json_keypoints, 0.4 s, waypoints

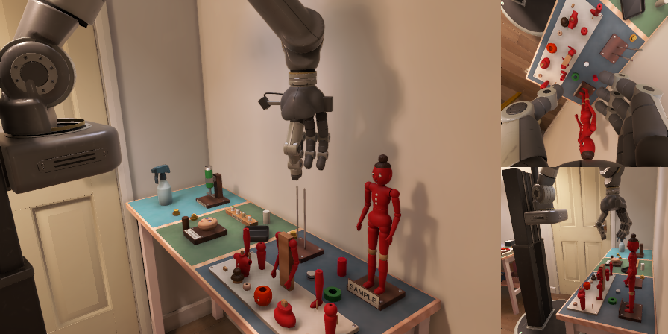R 503 -256 1003, 2 1 -100, 94 33 2, 58, tips 0 -49 176, 30 32 178, 0 32 178, -30 32 178. Base. Camera -156 -782 1243, 66 70 -28, 72 -69 -5
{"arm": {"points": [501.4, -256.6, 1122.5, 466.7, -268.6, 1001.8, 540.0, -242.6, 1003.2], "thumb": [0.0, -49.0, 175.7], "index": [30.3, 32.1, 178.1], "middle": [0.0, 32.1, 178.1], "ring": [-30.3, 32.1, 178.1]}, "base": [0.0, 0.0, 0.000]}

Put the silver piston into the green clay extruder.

{"arm": {"points": [508.1, -258.2, 1100.9, 480.7, -259.2, 980.3, 540.5, -257.3, 981.5], "thumb": [0.0, -33.5, 175.8], "index": [30.3, 29.1, 178.1], "middle": [0.0, 29.1, 178.1], "ring": [-30.3, 29.1, 178.1]}, "base": [-0.1, 0.0, 0.000]}
